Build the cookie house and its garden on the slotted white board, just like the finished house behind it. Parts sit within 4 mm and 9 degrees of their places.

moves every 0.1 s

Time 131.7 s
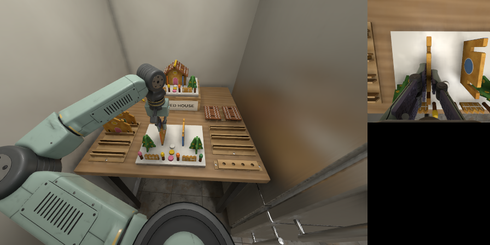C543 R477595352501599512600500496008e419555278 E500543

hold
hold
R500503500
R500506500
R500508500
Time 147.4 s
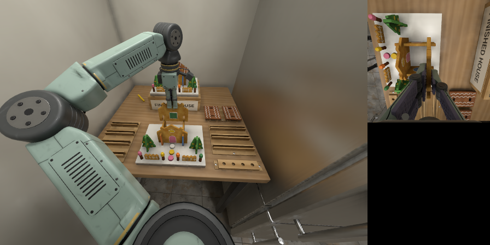C543 R490572363500600500504500600008e436536295 E500543

R500518501
R500515500
R500512500
R500510500
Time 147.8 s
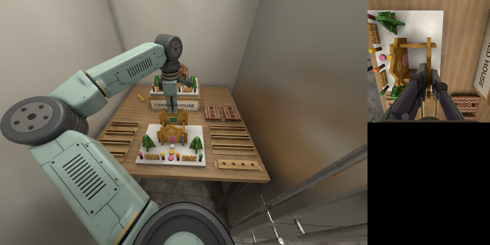C543 R490579363500600500504500600008e434539295 E500543

R500508500
hold
R500501500
hold
hold
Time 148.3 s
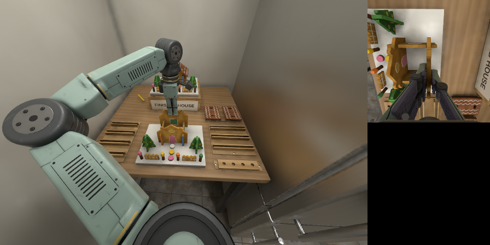C543 R490581364500600500504500600008e434540295 E500543

R500508500
R500517500
R500520500
R500516500
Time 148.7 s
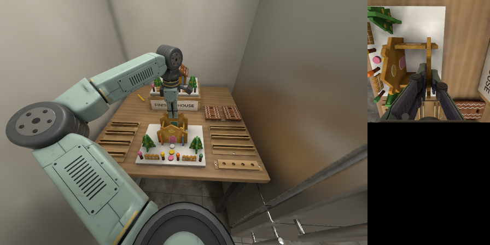C543 R490587364500600500504500600008e433542296 E500543

R500508500
hold
R500500500
hold
R500500500500500500513
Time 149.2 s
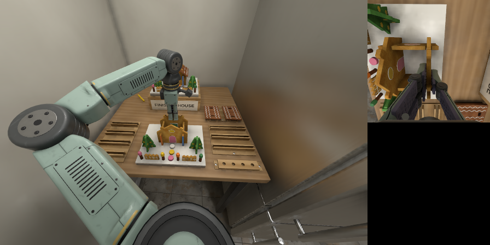C543 R490589364500600500504500600008e432543296 E500543

hold
hold
hold
R500498500
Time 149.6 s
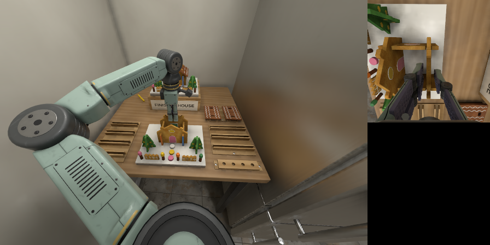C543 R490589364500600500504500600021e432543296 E500543

R500487500
R500475500
R504466502
R509465506500502500540
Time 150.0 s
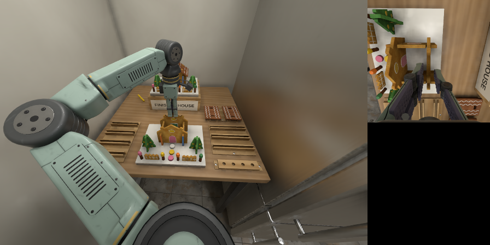C543 R490580364500600500504500600021e434539296 E500543

R517478511501511501540
R524492517502521502540
R532505522503528503540
R536511524504530503540
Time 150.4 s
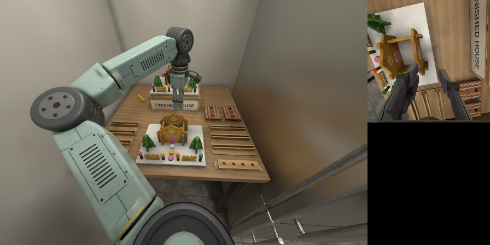C543 R500575370498600503529498596045e442538304 E500543

R539515526504530503540
R540516527504530502540
R541516527504530502540
R540516527504530503535
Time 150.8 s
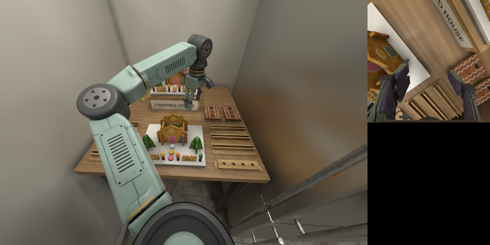C543 R516581381497600509567496574080e454542316 E500543

R540515527504530503500
R540515527504530503500
R539516526504530502500
R538518525504531502500
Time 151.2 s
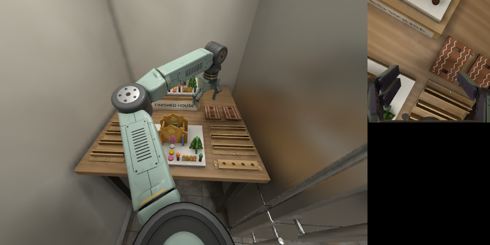C543 R533587392498599514593497538106e468546326 E500543

R532520522505529502500
R527524518504526502500
R520530514503519502500
R514534511502512501500
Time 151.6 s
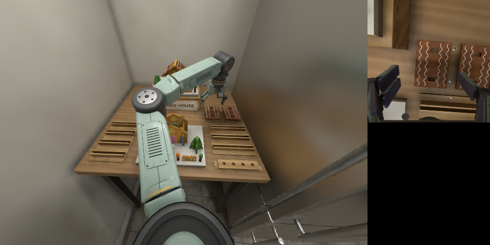C543 R545597400500598519600499502106e476552331 E500543

R507530506502506501500
R503522502501503500500
R501512500501501500500
hold
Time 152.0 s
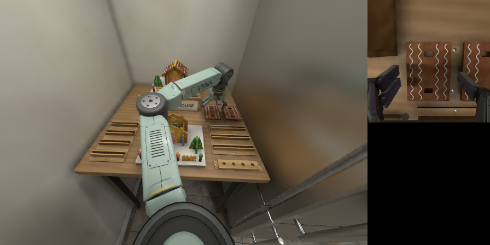C543 R547607402501598521600500496106e477557332 E500543

hold
hold
R500506500
R500512500
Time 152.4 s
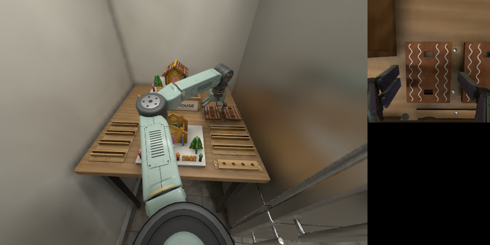C542 R547609402501598521600500496106e477557332 E500543

R499513500
R499509500
R500505500
hold
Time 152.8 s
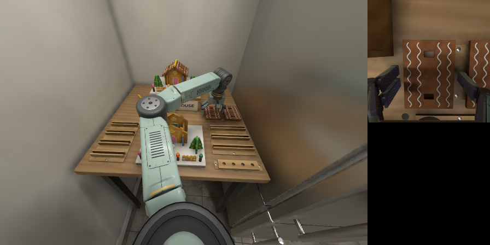C543 R547612402501598521600500496106e476559332 E500543

hold
R500500500500500500483
hold
hold
hold
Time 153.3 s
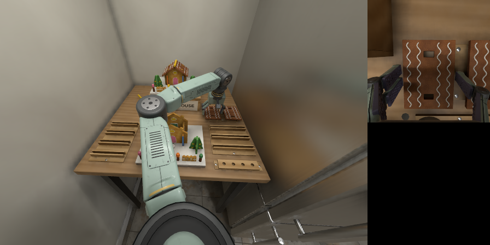C543 R547612402501598521600500496100e476559332 E500543

hold
hold
R500498499
R499490492
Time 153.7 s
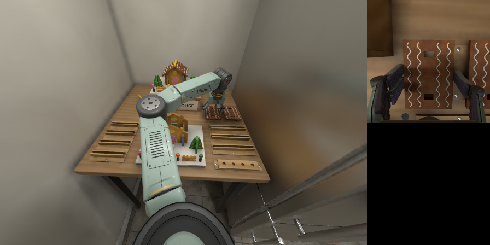C543 R547612402501598521600500496092e476559332 E500543

R497480483500500502500
R495476469501500507500
R492477457501500512500
R485479453500500513500
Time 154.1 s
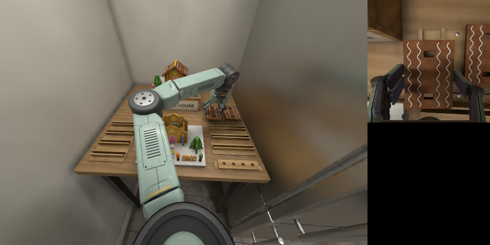C543 R545604390492597522600509496091e472551329 E500543

R478479454500500512500
R470479457500500513500
R465478461500500514500
R461478464499500515500
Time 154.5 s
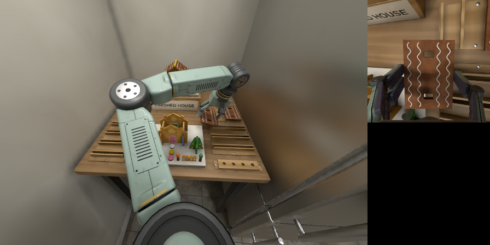C543 R535596374477594524597525496091e465540323 E500543

R460479467499500514500
R458479469499499513500
R457480471500499513500
R461485475500500513500
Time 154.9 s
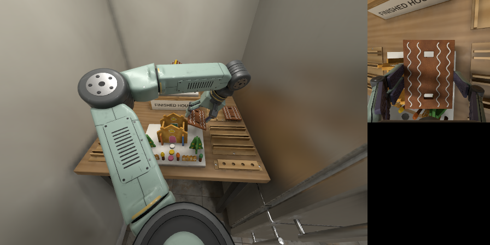C543 R516586359458587524590544496091e457531313 E500543

R465491479499500512500
R473498486499499509500
R480504492499499507500e493500495
R490505497
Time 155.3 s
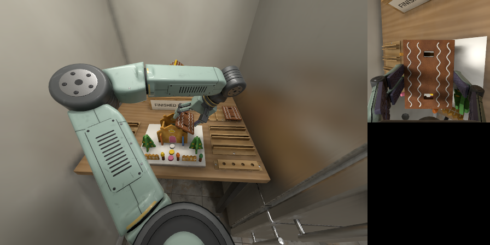C542 R504585352446581524583556496091e453528307 E500543

R497502500
hold
R500500500500500501500
hold
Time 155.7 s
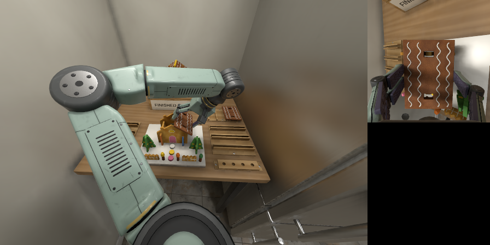C543 R503585352445580523582557496091e452528308 E500543

hold
R498502500
R497505500
R496506500
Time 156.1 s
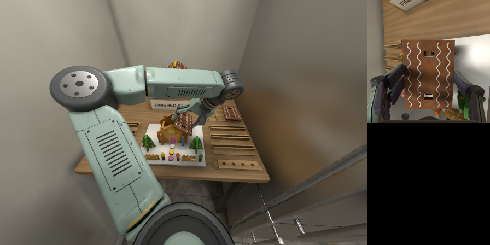C543 R503586352445580523582558496091e452529308 E500543

R496505500
R497503500
hold
hold
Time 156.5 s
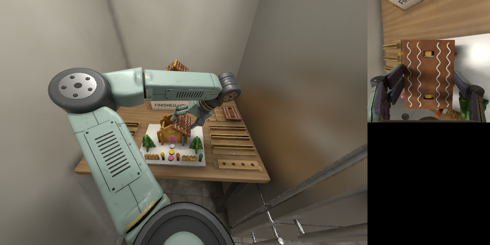C543 R502588352445580523582558496091e451530307 E500543

hold
R499502500
R498503500
R498503500
R499501500500500500512
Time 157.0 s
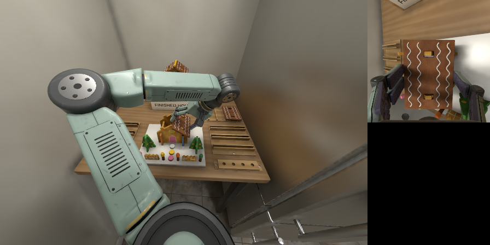C543 R501589352445580523582558496091e451530307 E500543

hold
hold
hold
hold
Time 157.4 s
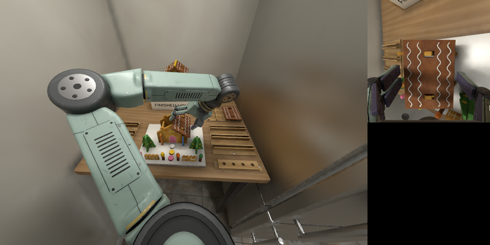C543 R501589352445580523582558496103e451530307 E500543

hold
R502499500
R511493501500500499500
R522487504500500497500
